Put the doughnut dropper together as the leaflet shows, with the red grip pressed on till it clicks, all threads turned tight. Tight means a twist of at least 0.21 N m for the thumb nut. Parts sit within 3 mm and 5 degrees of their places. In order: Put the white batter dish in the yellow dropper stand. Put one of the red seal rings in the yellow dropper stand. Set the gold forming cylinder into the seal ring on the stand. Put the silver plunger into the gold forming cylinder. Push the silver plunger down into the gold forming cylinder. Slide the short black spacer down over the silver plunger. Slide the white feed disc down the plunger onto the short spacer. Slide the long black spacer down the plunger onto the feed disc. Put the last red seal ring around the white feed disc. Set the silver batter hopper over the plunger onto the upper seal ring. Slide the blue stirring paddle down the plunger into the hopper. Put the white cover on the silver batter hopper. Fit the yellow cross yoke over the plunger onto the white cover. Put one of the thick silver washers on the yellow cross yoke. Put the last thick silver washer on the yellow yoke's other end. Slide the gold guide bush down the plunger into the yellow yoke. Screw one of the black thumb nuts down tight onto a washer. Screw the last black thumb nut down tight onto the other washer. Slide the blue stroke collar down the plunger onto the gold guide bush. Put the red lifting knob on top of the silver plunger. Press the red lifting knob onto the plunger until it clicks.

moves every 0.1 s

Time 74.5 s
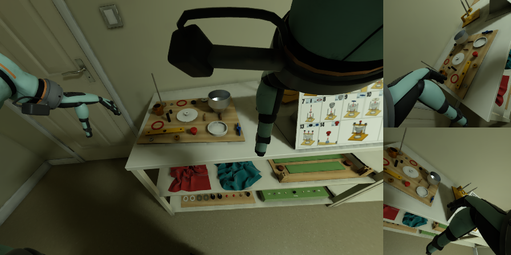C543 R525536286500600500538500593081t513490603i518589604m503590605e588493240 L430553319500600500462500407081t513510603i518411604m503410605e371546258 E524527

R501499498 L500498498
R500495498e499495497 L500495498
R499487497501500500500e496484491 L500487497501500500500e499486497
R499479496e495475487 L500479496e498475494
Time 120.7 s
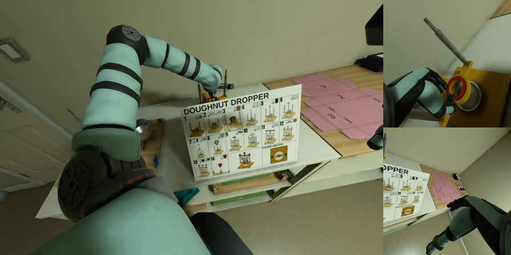C547 R565539280500600500578500563081t513490603i518589604m503590605e587490202 L515602392500600504504504400008t515475591i515446592m505464562e458519337 E552541

Lt500518513i499479513m499488529
Lt499528512i502470510m498469539
Lt499528506i504475504m499451532
Lt498519501i502486499m500462516
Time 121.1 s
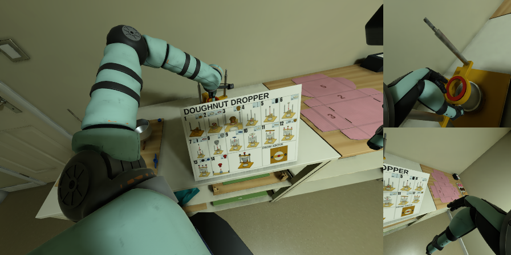C547 R565539280500600500578500563081t513490603i518589604m503590605e587490202 L515602392500600504504504400062t514501605i516416606m504437602e458519337 E552541

Lt499509498i502495498m500476502
Lm500488499
hold
hold
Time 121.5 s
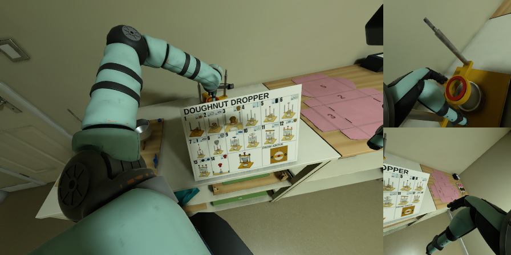C547 R565539280500600500578500563081t513490603i518589604m503590605e587490202 L515602392500600504504504400081t513510603i517414605m504411605e458519337 E552541

Lm500499500
hold
hold
hold
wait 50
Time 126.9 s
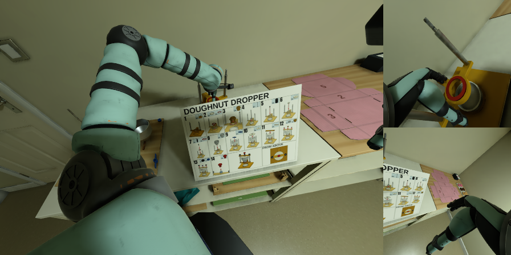C547 R565539280500600500578500563081t513490603i518589604m503590605e587490202 L515602392500600504504504400081t513510603i517412605m504410605e458519337 E552541

L494485496t500489502i500506501m500505500
L488472495500499500500i500511501m500511500
L481462494m500512500
L475457492499498501500t500497500i500500499m499500500e460501495
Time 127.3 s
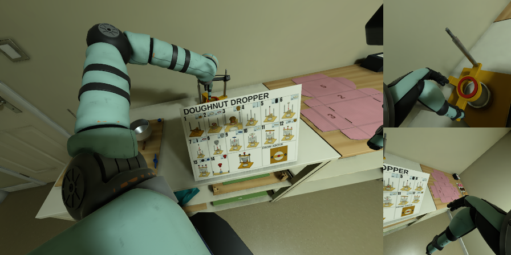C547 R565539280500600500578500563081t513490603i518589604m503590605e587490202 L508590390500600504505504400065t513500605i517423606m504421605e449517336 E552541

L468462491499495501500t500493500i500497500m500499500
L461471491499492500500t500498500i500501500m500503500
L455482491499487500500t500498500i500502500m500504500
L451492491499483500500t500501500i500499499m500502500
